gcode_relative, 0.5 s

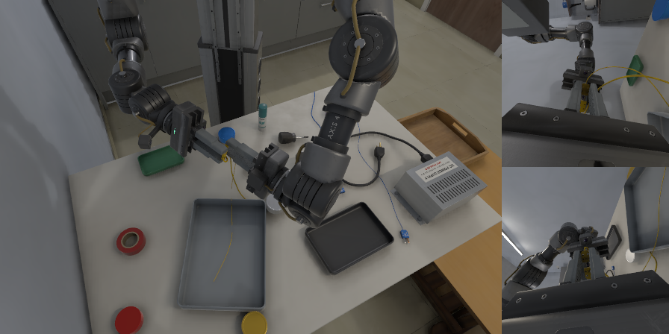R 462 105 192, 47 88 -10, 21 -22 -95, 15. L 434 125 181, -46 -88 10, 21 -22 -95, 15. Base. Camera 834 236 681, -58 -10 -81, -17 98 0

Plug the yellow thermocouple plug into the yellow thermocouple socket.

T1 G91 G1 X0.0 Y0.0 Z0.0 A0.0 B0.0 C0.0 S0.0
T2 G91 G1 X6.3 Y0.1 Z0.8 A0.0 B0.0 C0.0 S0.3
